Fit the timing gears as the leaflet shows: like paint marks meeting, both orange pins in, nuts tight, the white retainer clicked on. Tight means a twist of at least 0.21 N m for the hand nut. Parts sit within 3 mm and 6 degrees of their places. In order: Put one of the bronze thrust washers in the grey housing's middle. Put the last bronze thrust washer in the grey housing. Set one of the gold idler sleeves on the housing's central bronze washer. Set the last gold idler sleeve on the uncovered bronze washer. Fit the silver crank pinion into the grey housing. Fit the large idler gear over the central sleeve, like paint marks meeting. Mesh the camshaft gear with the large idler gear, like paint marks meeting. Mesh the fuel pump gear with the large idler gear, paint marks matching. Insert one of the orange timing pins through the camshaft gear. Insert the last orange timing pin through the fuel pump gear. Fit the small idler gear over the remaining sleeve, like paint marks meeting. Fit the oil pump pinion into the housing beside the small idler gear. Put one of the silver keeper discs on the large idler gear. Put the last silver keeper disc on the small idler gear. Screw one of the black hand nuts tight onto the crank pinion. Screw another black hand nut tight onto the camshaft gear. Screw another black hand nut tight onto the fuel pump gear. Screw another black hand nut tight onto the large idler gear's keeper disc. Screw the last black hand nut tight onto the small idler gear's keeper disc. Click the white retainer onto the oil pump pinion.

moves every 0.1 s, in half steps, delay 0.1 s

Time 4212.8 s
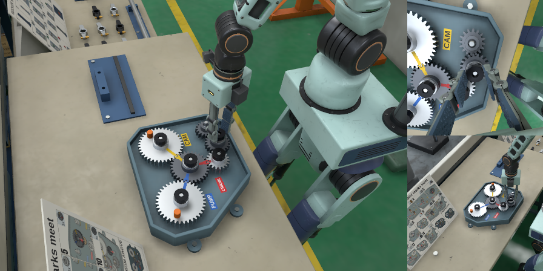C549 R524679410500600500572500570032e570535416

hold
hold
hold
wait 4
R500500500500500500514
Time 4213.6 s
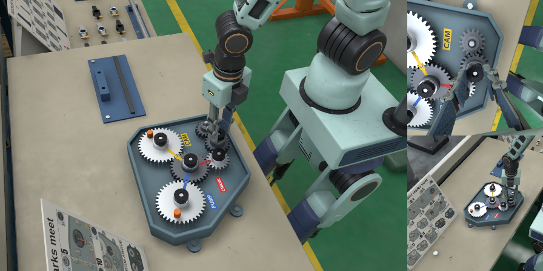C549 R524679410500600500572500570031e570535416

R500500500500500500509
hold
hold
hold
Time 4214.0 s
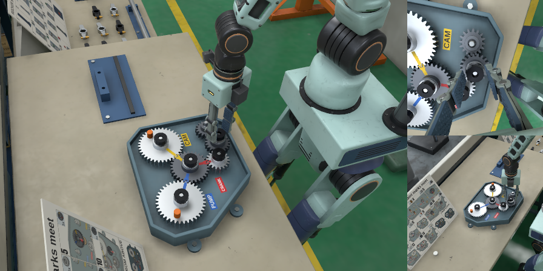C549 R524679410500600500572500570040e570535416

hold
hold
hold
R500500500500500500478
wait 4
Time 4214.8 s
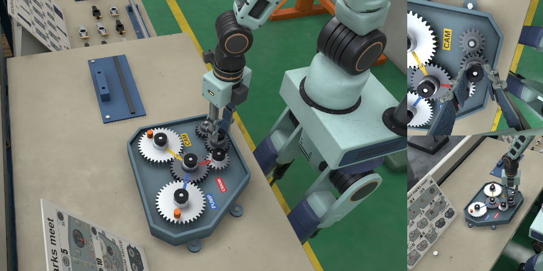C549 R524679410500600500572500570032e570535416

hold
hold
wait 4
R500500500500500500515
R500500500500500500509
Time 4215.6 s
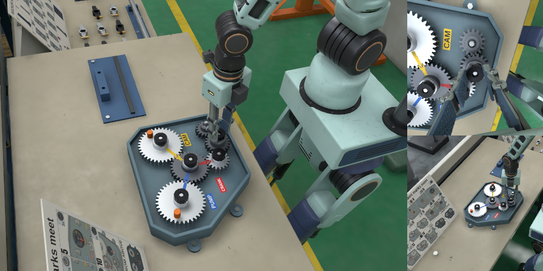C549 R524679410500600500572500570031e570535416

hold
hold
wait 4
R500500500500500500478
hold
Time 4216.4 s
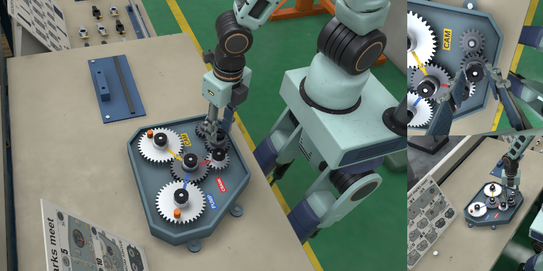C549 R524679410500600500572500570040e570535416

hold
hold
hold
hold
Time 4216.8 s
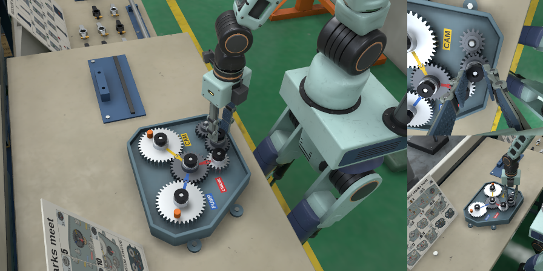C549 R524679410500600500572500570032e570535416

hold
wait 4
R500500500500500500515
R500500500500500500509
hold
